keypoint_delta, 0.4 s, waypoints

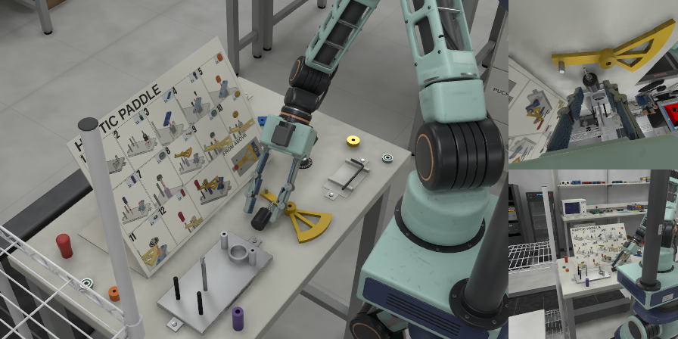R 17 968 905, -33 69 -64, 89 0 -46, 46. Base. Camera 1008, 0 69 72, 100 0 0

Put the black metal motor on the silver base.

R500514500501502501501502500 B500500500
